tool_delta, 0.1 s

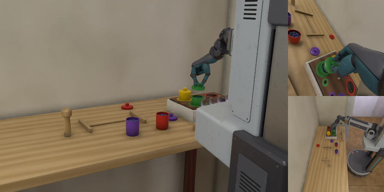R 247 305 1367, -1 100 1, -85 -1 52, 10, tips 15 35 122, 24 62 123, 7 59 122, -8 29 66, -17 31 59. Base. Camera 464, 0 26 97, 100 -2 0

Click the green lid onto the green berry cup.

R500500506500500500490t501507498i499496499m500498499r499500498l501500501 B500500500
